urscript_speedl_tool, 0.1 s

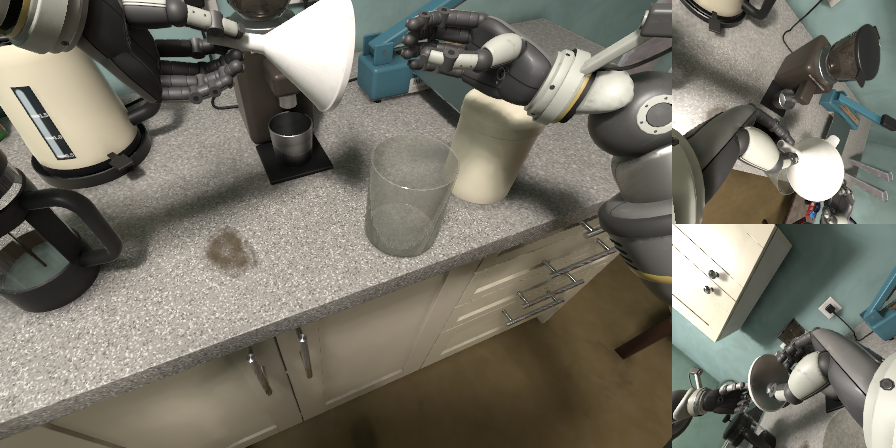R 81 134 331, -98 -9 -19, -18 -10 98, 30, tips 13 18 104, 18 61 105, 3 61 105, -10 62 102, -23 63 92. L -94 129 320, 92 17 36, 33 -83 -45, 8, tips 13 -26 105, 19 -48 106, 4 -47 105, -10 -42 102, -23 -43 92. Camera 389, 0 76 64, 100 0 0

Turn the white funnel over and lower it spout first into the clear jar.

speedl(in_tool([-0.029, 0.018, 0.049, 0.02, 0.31, -0.07]), a=5) # right
rq_move(159) # right
set_thumb([0.000, 0.000, 0.000]) # right
set_index([0.000, 0.000, 0.000]) # right
set_middle([0.000, 0.000, 0.000]) # right
set_ring([0.000, 0.000, 0.000]) # right
set_little([0.000, 0.000, 0.000]) # right
speedl(in_tool([0.027, 0.012, 0.017, -0.25, 0.17, -0.10]), a=5) # left
rq_move(255) # left
set_thumb([0.000, 0.000, 0.000]) # left
set_index([0.000, 0.000, 0.000]) # left
set_middle([0.000, 0.000, 0.000]) # left
set_ring([0.000, 0.000, 0.000]) # left
set_little([0.000, 0.000, 0.000]) # left
